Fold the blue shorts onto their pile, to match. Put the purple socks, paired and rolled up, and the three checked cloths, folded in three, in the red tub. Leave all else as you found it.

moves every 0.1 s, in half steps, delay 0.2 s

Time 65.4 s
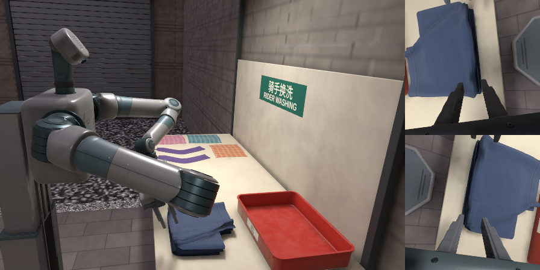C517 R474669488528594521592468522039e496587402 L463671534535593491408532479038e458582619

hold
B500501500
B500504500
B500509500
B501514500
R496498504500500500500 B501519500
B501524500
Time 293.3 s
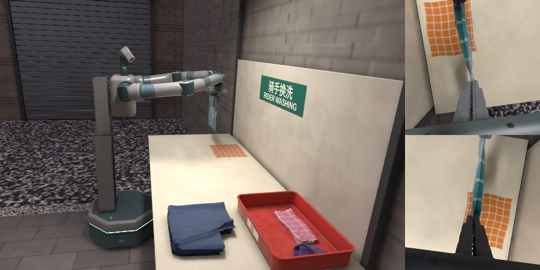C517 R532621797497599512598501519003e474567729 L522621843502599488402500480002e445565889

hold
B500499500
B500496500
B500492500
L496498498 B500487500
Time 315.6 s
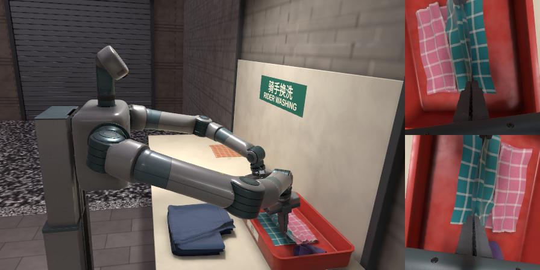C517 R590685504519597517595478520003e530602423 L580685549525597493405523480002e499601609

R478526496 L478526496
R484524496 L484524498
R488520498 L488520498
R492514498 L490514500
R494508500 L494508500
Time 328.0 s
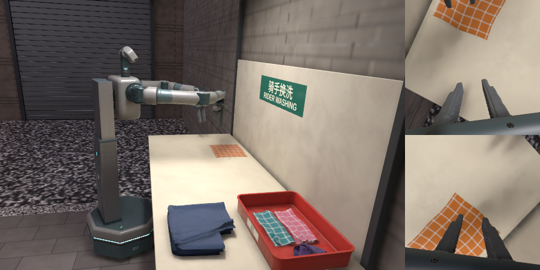C517 R542657816500600504568497573042e500585739 L506656849519597487432504426045e416587893

R560500463490464492500 L525500416488464492500
R560502463492464488500 L525502412492464488500
R560506461494466486500 L527506412494464488500
R560508461494466486500 L529508410494466486503
R556512463494464486503 L531512412494466486500
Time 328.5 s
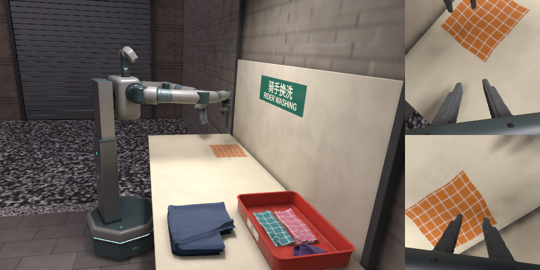C517 R555657809505600498548499588045e500584742 L512657832528595486452501412045e420589887

R554514467494464486500 L531514414494464486500
R548516474494464486500 L529516416494464486500
R544516480494464486500 L529516418494464486500
R538518484496464486500 L527518422496464486500
R534520490498464486500 L527520426498464488500
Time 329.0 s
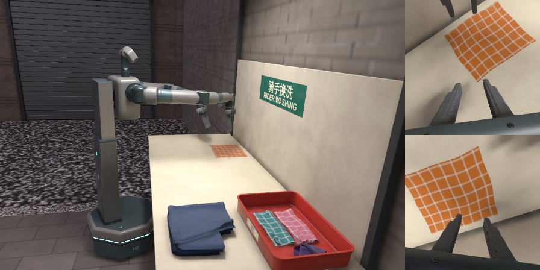C517 R566660803514599497525500597048e500585740 L519660815539592490475501403048e427592876

R530524492500464488500 L527524428500464488500
R528530494500464488500 L527530430500464488500
R526536494500464486500 L527536434500464488500
R524540496500464486500 L527538438500464488500
R518538498500468488500 L523538444500468490500
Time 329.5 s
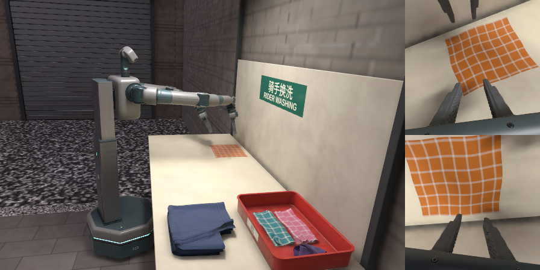C517 R573667801524597501498500600048e500589737 L525667800548588502502501400048e433597861

R514534500500472490500 L520536452500472492500
R508528500500478492500 L516528464500478492500
R504520500500484494500 L510520474500484494500
R502510500500490496500 L506510484500490496500
hold
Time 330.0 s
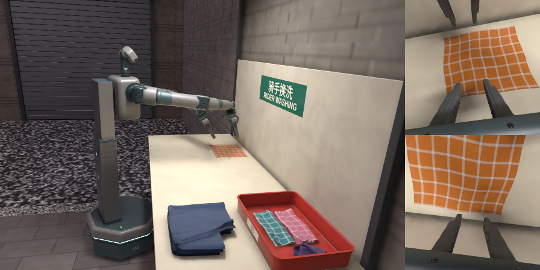C517 R576674801529596505481500598048e500593735 L529673792551586510519500402048e436602846

hold
hold
L496498502
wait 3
R494496500
L496498502
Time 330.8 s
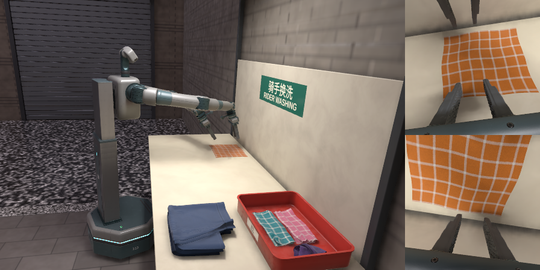C517 R577674801529595506480500598048e500593734 L530674791551585511520500402048e436603844

hold
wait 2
R498508500 L500508502
R502522500502502500500 L502522504500502500500
R506542500502504498500 L506544508500504500500
R510558498500506498500 L510560510500506498500
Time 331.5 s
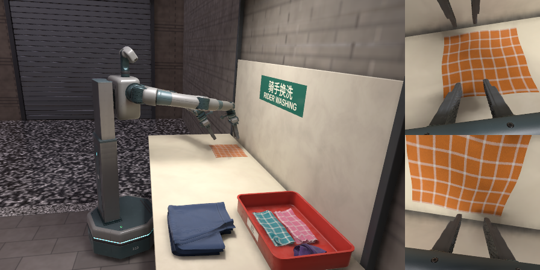C517 R577675801529595506480500598048e500594734 L530675791551585511520500402048e436603844

R510568500500506498500 L512568510
R510572502 L512570508500504498500
R508566502 L510564504
R506558502 L506554502500502500500
R502544500 L502540502
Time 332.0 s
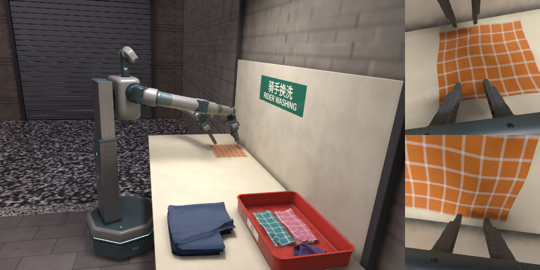C517 R579687801530595505483500599048e498602741 L532687793552585509517500402048e434611841

R500532500 L500528502
R498518500 L500516502
hold
hold
L496498500
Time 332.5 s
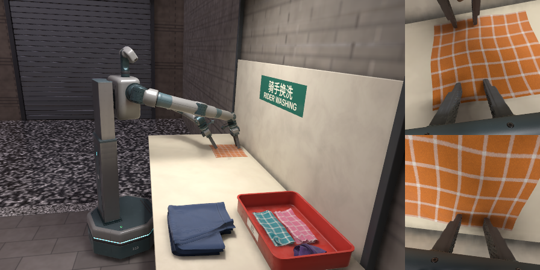C517 R580695801530595505483500599048e496606745 L534695793551585509517500401048e433614838

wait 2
L496500502
R496498500 L498502502
R496500500 L500504502
R498502500 L502504500
R498502500 L502506500
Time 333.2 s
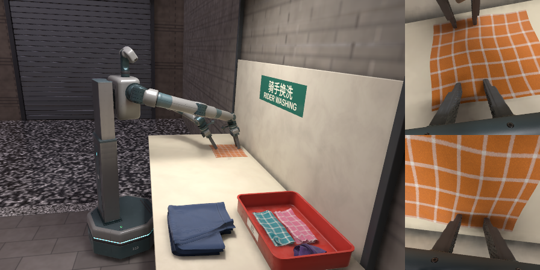C517 R580696801530595505483500599048e496607746 L534695793552585509517500401048e433615837

R498502498 L502506502
R496502498 L502508502
R496502498500502500500 L502510502
R496502500500502500494 L502510502500500500494
R498504500
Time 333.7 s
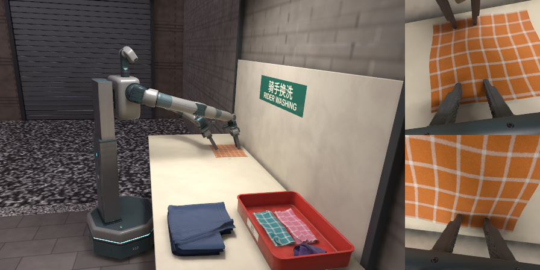C517 R581696801530595505483500599048e496607747 L535696793552585509517500401048e433615835

L498508502
hold
R496504500500500500495 L498508502500500500495
hold
hold
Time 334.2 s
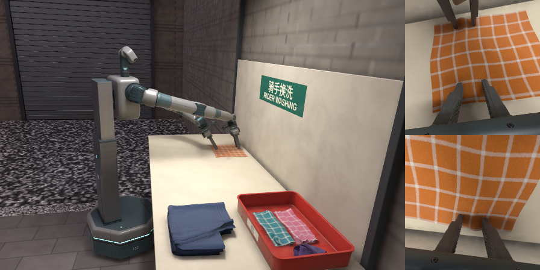C517 R581696801530595505484500599037e495607748 L535696793552585509517500401037e433615835

hold
R496502500500500500494 L498508502498500502494
hold
R496504500
hold
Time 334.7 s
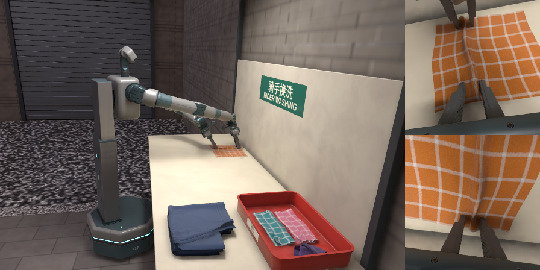C517 R581696801530595505484500599031e495607748 L535696793552585509516500401032e433615835

R496504500500500500495 L498508502500500500495
hold
hold
hold
R494504500500500500494 L496508502498500500494
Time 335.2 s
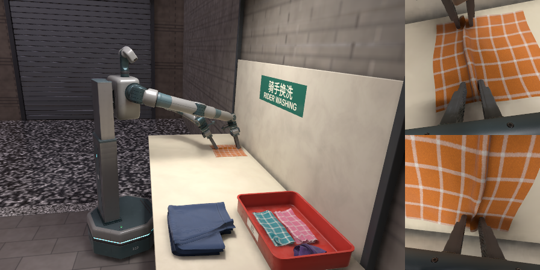C517 R581696801530595505484500599027e495607748 L535696793552585509516500401027e433615835

hold
hold
L498510502500500502500
R496504500500498500495 L498510502500500502494
L496508502
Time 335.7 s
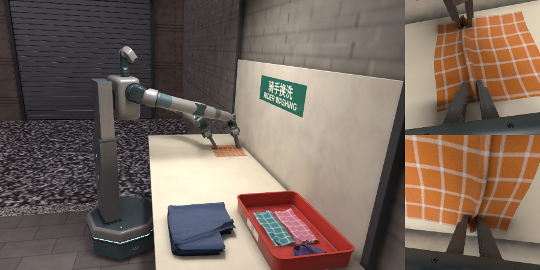C517 R581696801530595505484500599021e495607748 L535696793552585509516500401021e433615836

hold
hold
R496504500500500500494 L496510502500500502495
hold
hold
